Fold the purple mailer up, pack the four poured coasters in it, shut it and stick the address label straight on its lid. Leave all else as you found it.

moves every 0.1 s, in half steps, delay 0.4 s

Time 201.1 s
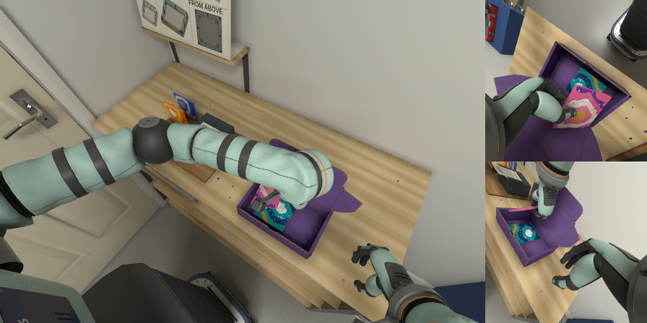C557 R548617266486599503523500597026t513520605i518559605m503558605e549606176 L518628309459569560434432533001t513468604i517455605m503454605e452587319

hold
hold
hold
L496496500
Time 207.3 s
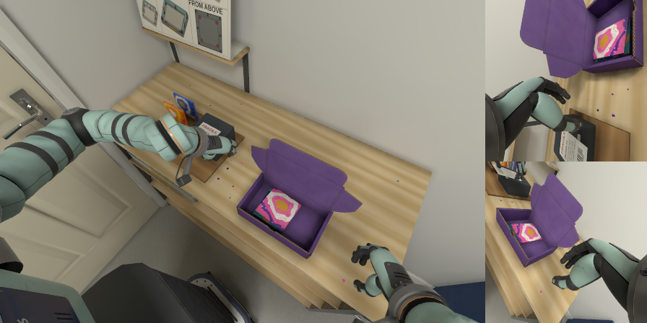C557 R548617266486599503523500597026t513520605i518559605m503558605e549606176 L475626338482594529408494461043t512488604i518433605m503433605e394600341

L432496579503476499500
L432496579501476498500
L434496580502476497500
L434496580504476498500
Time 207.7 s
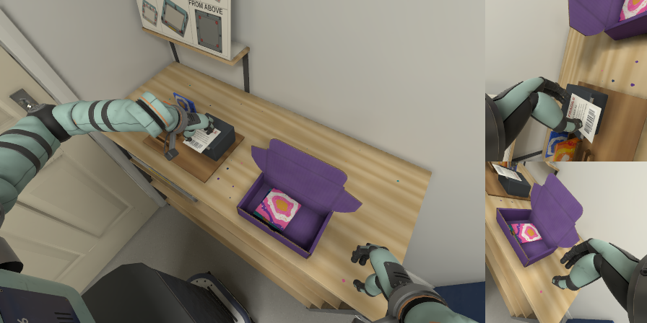C557 R548617266486599503523500597026t513520605i518559605m503558605e549606176 L460625356477594526418496443043t512488604i518433605m503433605e378596341

L434496580503478499500
L438502577503478499500
L459526564503484499500
L482546547503490499500
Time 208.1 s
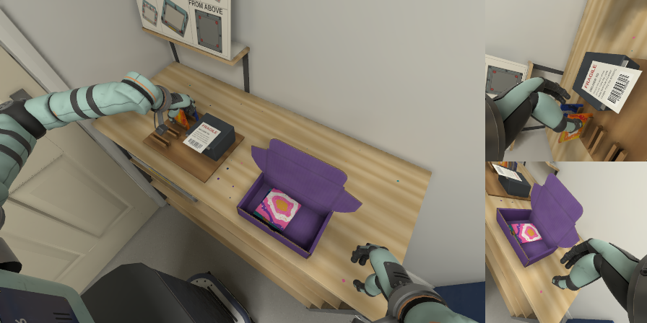C557 R548617266486599503523500597026t513520605i518559605m503558605e549606176 L445625375474594522430498429043t512488604i518433605m503433605e366591338

L496532523
L500510504
hold
hold
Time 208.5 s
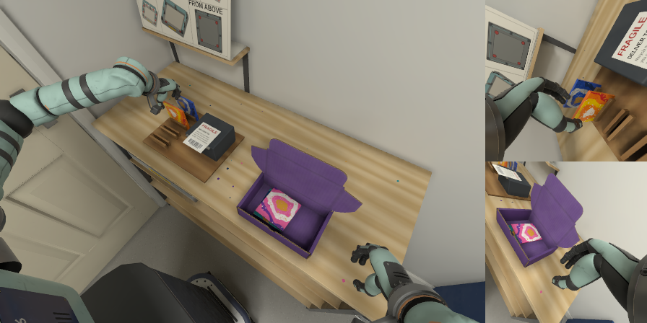C557 R548617266486599503523500597026t513520605i518559605m503558605e549606176 L432627392472594519442499419043t512488604i518433605m503433605e362589337

hold
hold
L504498498
L504496498
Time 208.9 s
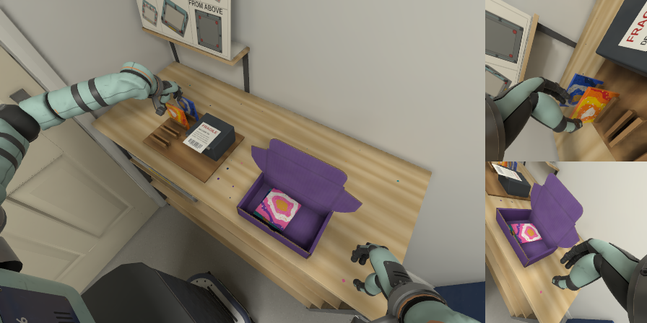C557 R548617266486599503523500597026t513520605i518559605m503558605e549606176 L432632395472594519443500418043t512488604i518433605m503433605e363592336

hold
hold
hold
L499508497t500496500i500505500m500505500
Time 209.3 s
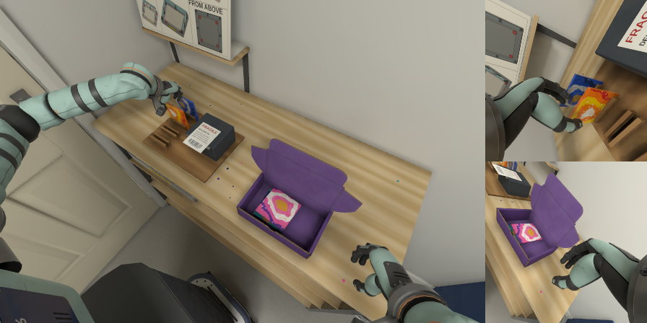C557 R548617266486599503523500597026t513520605i518559605m503558605e549606176 L432632395472594519443500418043t512488604i518433605m503433605e363592336

L499520497
L499522497t500496500i500505500m500505500
L498520499t500496500i500505500m500505500
L499516497t500496500i500505500m500505500
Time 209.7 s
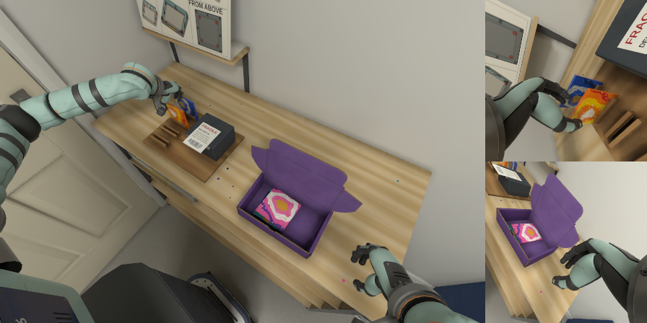C557 R548617266486599503523500597026t513520605i518559605m503558605e549606176 L432632395472594519443500418043t512488604i518433605m503433605e363592337

L499510497t500496500i500505500m500505500
L499506497t500496500i500505500m500505500
L499504497t500496500i500505500m500505500
Lt500496500i500505500m500505500
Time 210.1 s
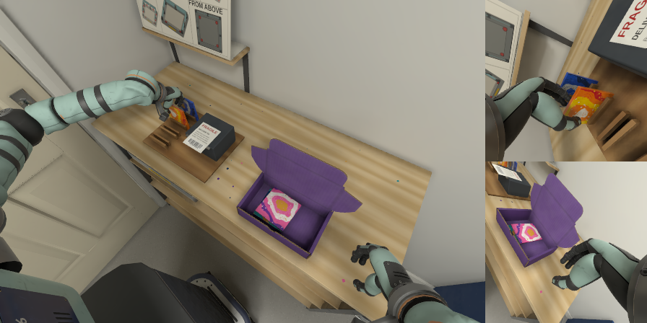C557 R548617266486599503523500597026t513520605i518559605m503558605e549606176 L432638395472594519443500418030t513483604i518440605m504441605e363595336

L498498499t500496500i500505500m500506500
L498498499t500496500i500505500m500506500
Lt500496500i500506500m500506500
Lt500496500i500506500m500506500
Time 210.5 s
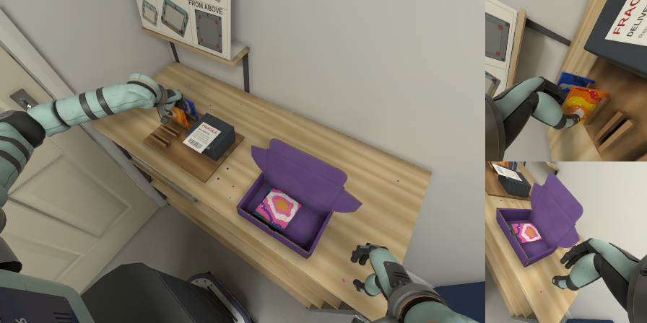C557 R548617266486599503523500597026t513520605i518559605m503558605e549606176 L432640395472594519443500418021t513479604i518446605m504446606e364596336

Lt500496500i500506500m500506500
Lt500495500i500506500
Lt500495500m500501499
L499492497t500494498i499504498m500503498
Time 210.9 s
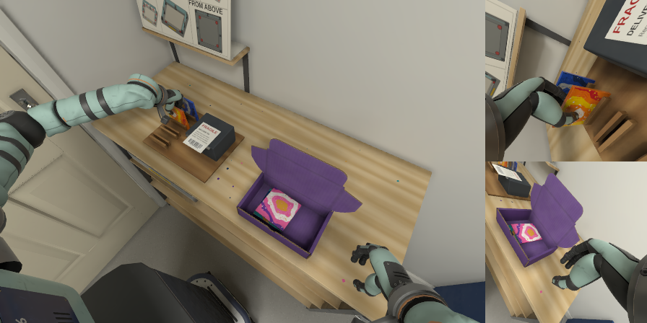C557 R548617266486599503523500597026t513520605i518559605m503558605e549606176 L432640395472594519443500418011t513475604i518452606m504453606e364596335

L498486499t501484494i498510495m500506496
L498470499t503476489i498516491m501509495
L500452496t503475488i499517491m501509495
L500426491499506502500t503475488i499517491m501510495
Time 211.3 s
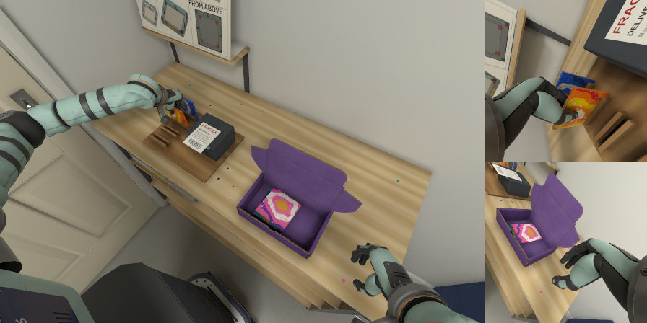C557 R548617266486599503523500597026t513520605i518559605m503558605e549606176 L432640395472594519443500418005t513473605i518456606m503456606e364596336

L500410484495512504500t503475489i499517492
L501424473492522507500
L505444464491530508500
L517460450491532511500
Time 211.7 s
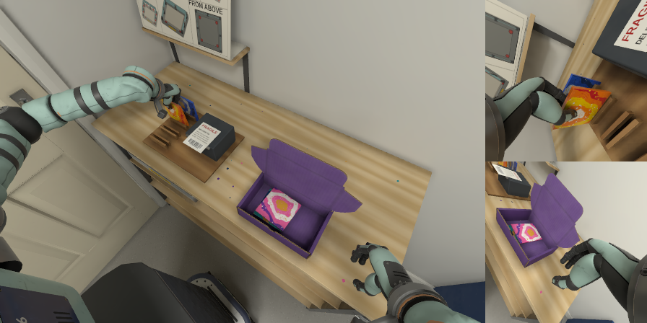C557 R548617266486599503523500597026t513520605i518559605m503558605e549606176 L432630394472594520442499419002t513470604i517457605m505457605e363591337

L535472439491534511500
L551484430491532511500
L565494422493530512500
L572498419493530512500
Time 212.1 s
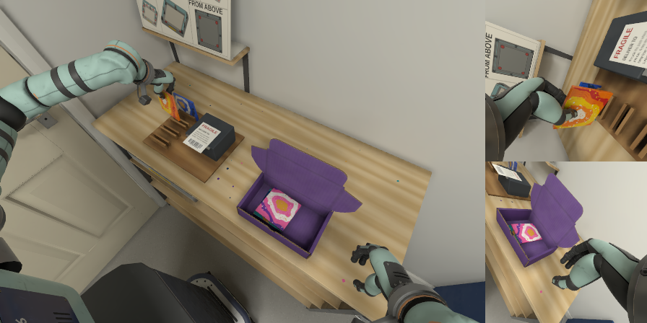C557 R548617266486599503523500597026t513520605i518559605m503558605e549606176 L433618388470593520429492430002t513471604i518457605m506457605e361584337

L573498417493530512500e569518521
L570498418495530513500e572518518
L569498420495530513500
L570496418493528512500m498511494
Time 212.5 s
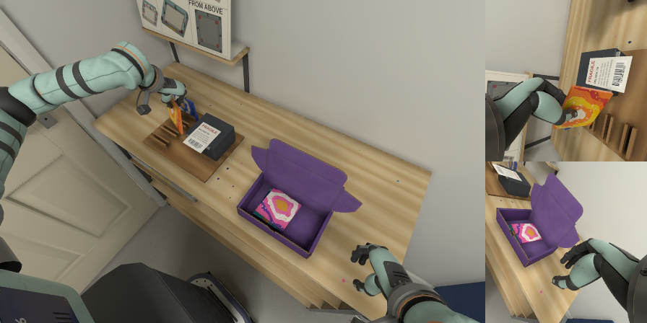C557 R548617266486599503523500597026t513520605i518559605m503558605e549606176 L445615373466591523415481450002t513471604i518457605m506457605e367583340

L569498420494528510500
L571500421496530511500
L572502422495530513500t503475488m502507496e597506495
L575506425497530514500e602508487
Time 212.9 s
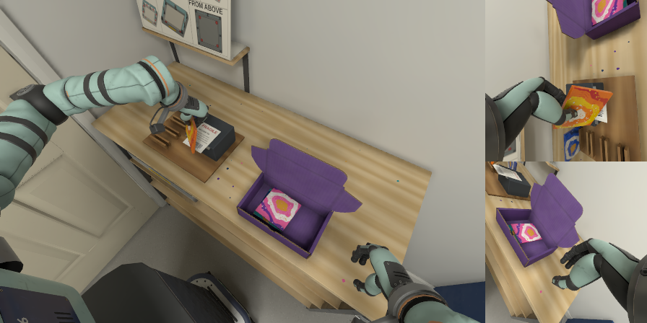C557 R548617266486599503523500597026t513520605i518559605m503558605e549606176 L463616353462588528409469474002t513471604i518457605m505457605e387585345

L577508429498530515500e604506479
L577512433500530516500e605506470
L577518438502530517500t501476489i498518491m500509496e603508460
L579522442504530516500e599510451
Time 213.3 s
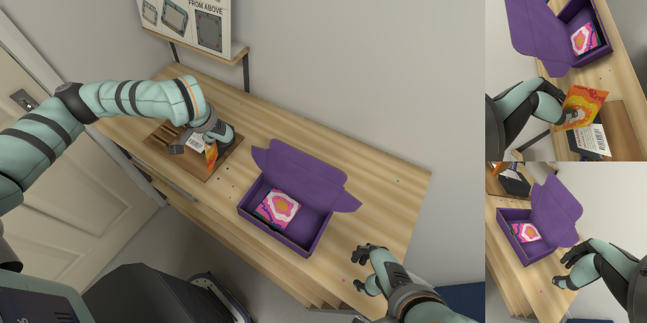C557 R548617266486599503524500597026t513520605i518559605m503558605e550606176 L480617336460585534409459496001t514470604i518457605m503457605e409586344

L581522443506530517500e596512440
L580522444503530518500
L577522445503532518500
L577522445504532516500
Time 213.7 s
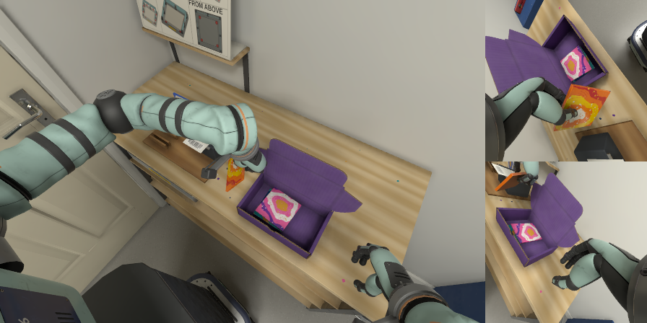C557 R548617266486599503524500597026t513520605i518559605m503558605e550606176 L496620324458579544416448514001t514470604i518456606m503457605e427586338

L573522449505528515500
L543512469502518508500
L509502492
hold
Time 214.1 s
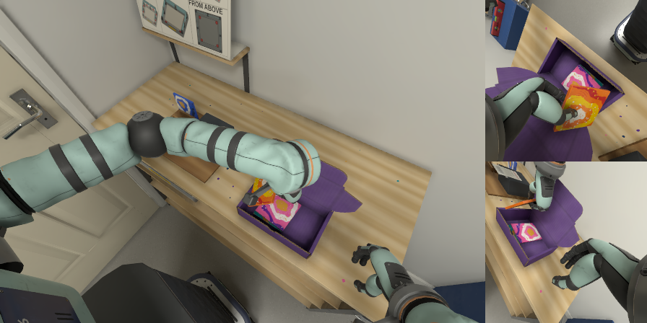C557 R548617266486599503523500597026t513520605i518559605m503558605e549606176 L515626311458571556430435530001t514470604i518456606m502458606e448587323

hold
L497496501501500498500
hold
L497508498502502501500t500476489m502508495
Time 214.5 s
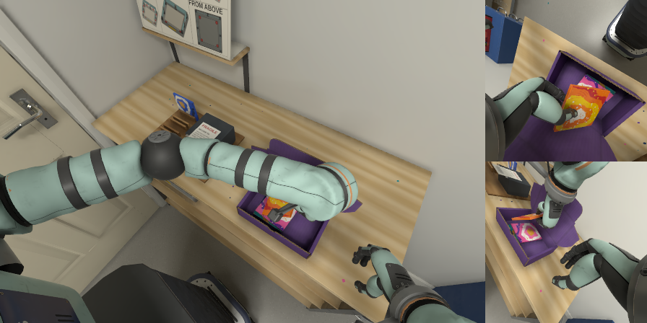C557 R548617266486599503523500597026t513520605i518559605m503558605e550606176 L523628306460567562438430536001t514470604i518456606m502458606e458587310

L496530500504506505500
L495546501505508507500
L495548501505508507500
L496544500503508506500
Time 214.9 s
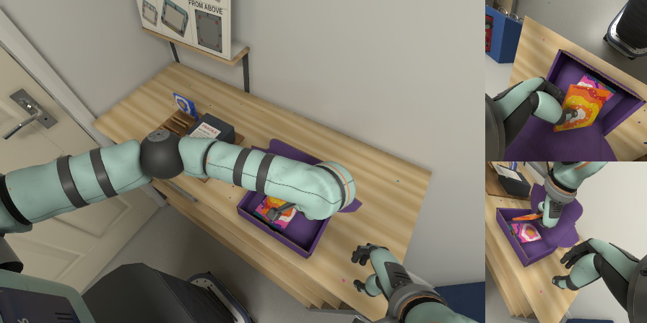C557 R548617266486599503523500597026t513520605i518559605m503558605e549606176 L523629306461567563438430536001t514470604i518456606m502458606e458587311

L498538496
L500528496
L502518497
L503510495
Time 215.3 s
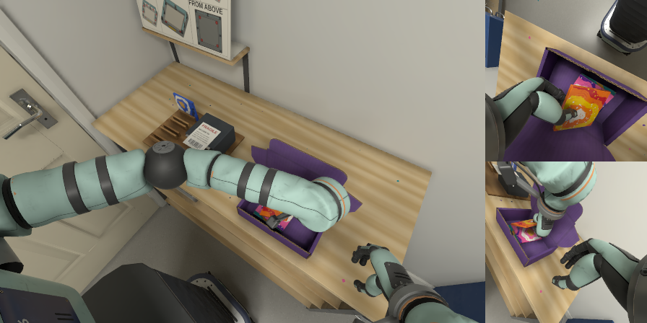C557 R548617266486599503523500597026t513520605i518559605m503558605e549606176 L523639307461563567444426537001t513470604i518456606m502457605e458592308

L502508497
L499504497t501476489m502511494
hold
hold
